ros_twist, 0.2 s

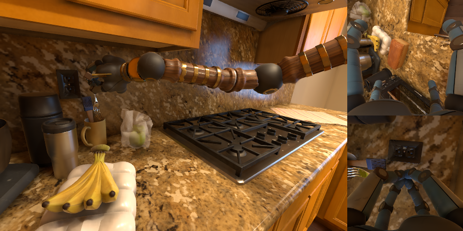R 685 -1022 276, 43 -88 -20, -54 -43 72, 2, tips 0 -11 177, 9 -2 179, -3 10 179, -11 -1 176. L 685 -179 254, -14 -68 -72, -79 52 -33, 195, tips 0 110 179, 110 0 179, 0 -110 179, -110 0 179. Camera 780 -347 333, -56 -78 -29, -82 57 5

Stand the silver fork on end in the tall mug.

right_twist: {linear: {x: 0.042, y: -0.095, z: -0.108}, angular: {x: -0.04, y: 0.09, z: 0.03}}
right_gripper: {position: 0.000}
right_thumb: {thumb_x: 0.000, thumb_y: 0.000, thumb_z: 0.000}
right_index: {index_x: 0.000, index_y: 0.000, index_z: 0.000}
right_middle: {middle_x: 0.000, middle_y: 0.000, middle_z: 0.000}
right_ring: {ring_x: 0.000, ring_y: 0.000, ring_z: 0.000}
left_twist: {linear: {x: 0.000, y: 0.000, z: 0.000}, angular: {x: 0.00, y: 0.00, z: 0.00}}
left_gripper: {position: 0.195}
left_thumb: {thumb_x: 0.000, thumb_y: 0.000, thumb_z: 0.000}
left_index: {index_x: 0.000, index_y: 0.000, index_z: 0.000}
left_middle: {middle_x: 0.000, middle_y: 0.000, middle_z: 0.000}
left_ring: {ring_x: 0.000, ring_y: 0.000, ring_z: 0.000}
